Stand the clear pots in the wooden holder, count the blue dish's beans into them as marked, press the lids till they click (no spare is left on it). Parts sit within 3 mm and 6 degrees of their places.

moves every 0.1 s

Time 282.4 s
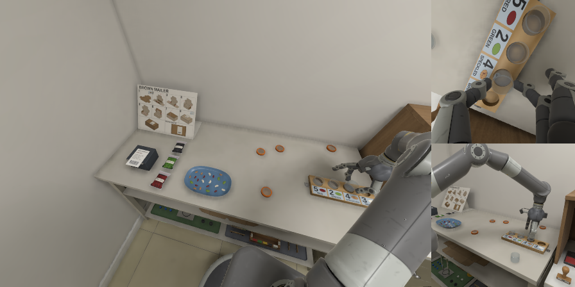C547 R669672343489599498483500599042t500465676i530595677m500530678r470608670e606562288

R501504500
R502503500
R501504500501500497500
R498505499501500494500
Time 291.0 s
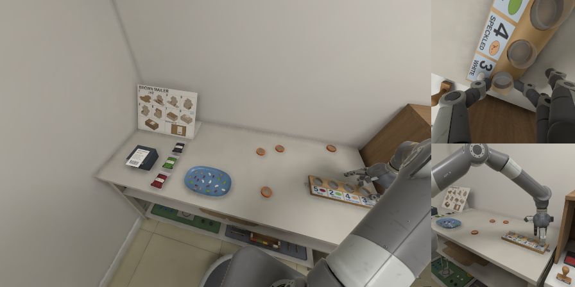C547 R685677338510599503483499598045t500464676i530595677m500532679r470595676e607561286

R500492500t500496500m500503500
R500485500t500495500m500504500
R500481500t500488500i500515492m500512500r500514492
R498479500t500488500i500522487m500514500r500519489
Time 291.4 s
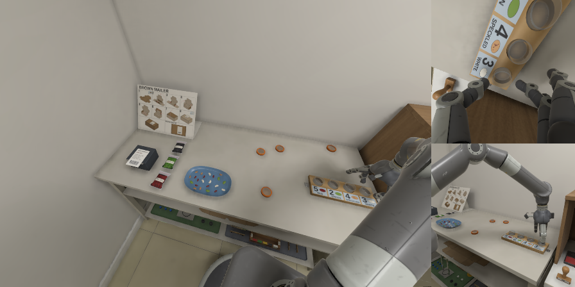C547 R685670338511599503483499598060t500456676i530602673m500540679r470601673e605558285

R490476501499500501500t500491500i500522486r500520488
R479475502i500514490r500517488
R468481503499500502500i500509492r500511491
R460490503i500506495r500507494
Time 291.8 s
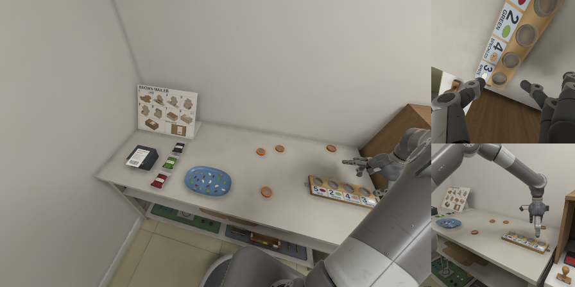C547 R674661339509600502483500598074t500450676i530621660m500548679r470621660e599551283

R457496504500500502500r500504497
R458498504500500503500i500502498
R466499503499500503500
R475500502i500501499
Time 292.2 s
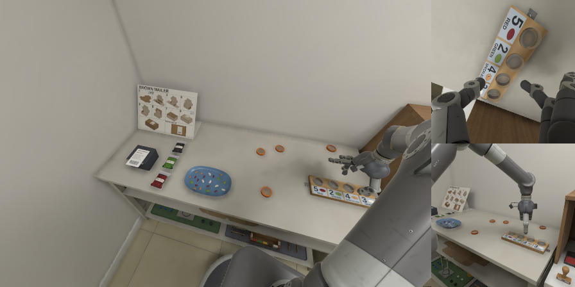C547 R658661340506600501483500598075t500450676i530621660m500548679r470625657e590544281

R486501501i500503497
R495500501i500503497
Ri500504496
hold
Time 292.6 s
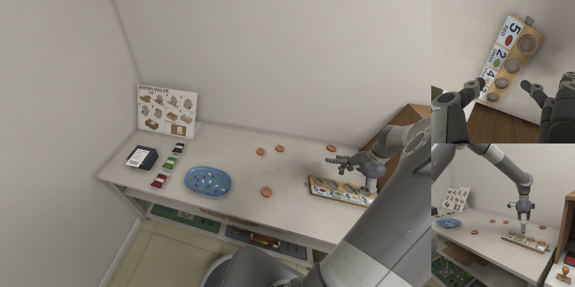C547 R655661340506600501483500598075t500450676i530621660m500548679r470624657e588543281

hold
Rt500493502m500506501
Rt500479504m500520503
Rt500466502m500532501
Rt500469499m500533498
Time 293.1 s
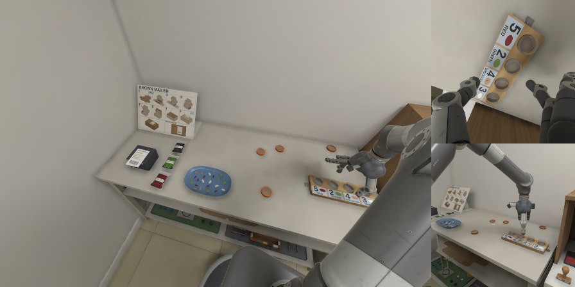C547 R655661340505600501483500598112t500432680i530621660m500567681r470624657e588543281

Rt500476496m500524496
Rm500512498
Rt500492498m500505499
Rt500496499
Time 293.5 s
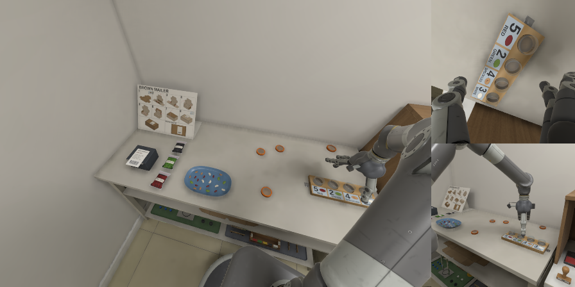C547 R655661340505600501483500598152t500409676i530621660m500591678r470624657e588543281

R498500500500499500500t500503500i500503497m500496500
R490500501500497500500t500512500m500488500
R478500502500495500500m500488500
R465500504500493500500t500510499m500489499
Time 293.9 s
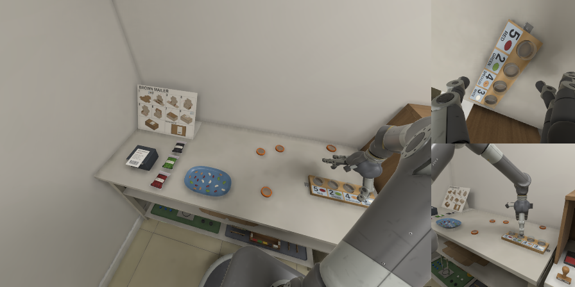C547 R650661341505600501478500598139t500418677i530621661m500580679r470624657e586541280

R456500506500491501500t500508499m500489499
R449501507500489501500t500507500m500489500
R446501506499488501500t500506500m500488500
R446501506499488500500t500507499m500487500
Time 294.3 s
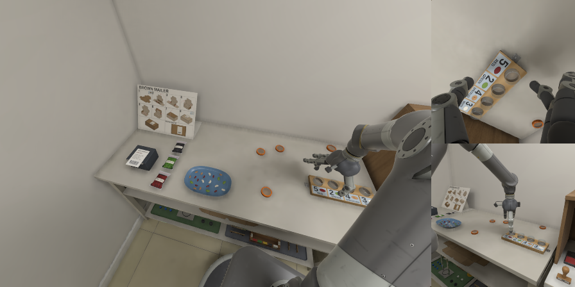C547 R629661343504600502463500593117t500426676i530620661m500566678r470624657e577536277

R446501507500488501500t500507499m500488500
R446501506500488501500t500508499m500488500e479492496
R446501506500488501500t500508500m500488499
R446501507499488501500t500509500m500488494
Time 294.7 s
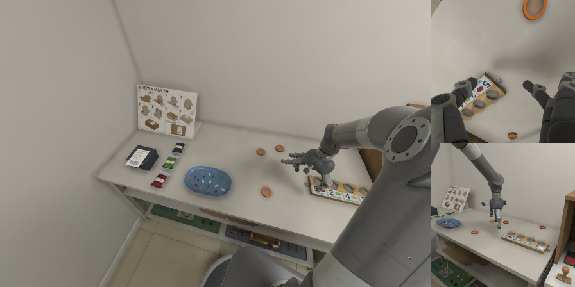C547 R605662346503600503446500584094t500434676i530620661m500551678r470624657e568532275

R447501506499488501500t500510500m500488489
R446501507500488501500t500510500m500487484
R445501506500488501500t500510500m500488488
R446501506499488501500t500510499m500489493
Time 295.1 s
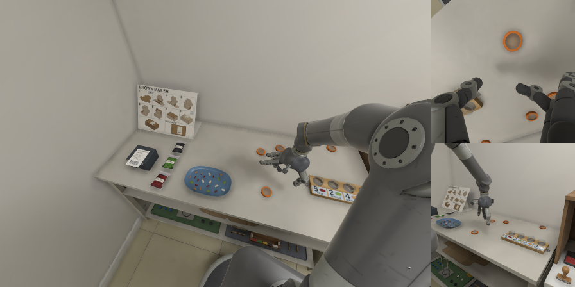C547 R581663349502600502432500573065t500445676i530620661m500534662r470624657e561530274

R446501507499488501500t500512492m500490498
R446501507500488501500t500512488m500489500
R446501506500489501500t500512484m500495500
R446501506500489501500t500512488m500495500
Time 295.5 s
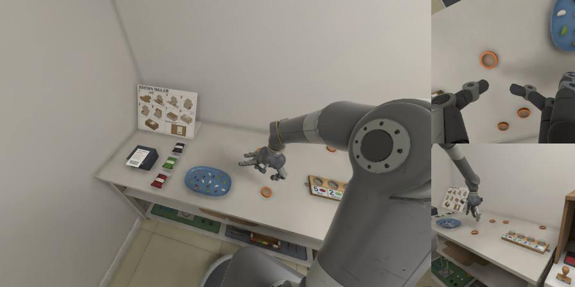C547 R557663352501600502420500560038t500461665i530620661m500522660r470624657e555530275

R446501507500488501500t500509493m500498500
R446501507499488501500t500507498
R446501506499488500500t500505500
R447502507500488500500t500505501
